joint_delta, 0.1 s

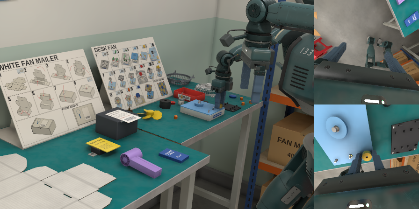R joints 74 107 -101 117 -99 65 -131, 243 -499 47, -1 -1 -100, -61 -79 1, 31. L joints -18 125 43 121 -51 88 -131, 329 256 345, 0 0 -100, 0 -100 0, 110. Torso joints 397. Base. Camera 639 1371 679, -6 -94 -33, -100 4 8

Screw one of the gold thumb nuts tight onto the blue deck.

R508500490501494499290469 L498499499502498498501500 T502 B500500500
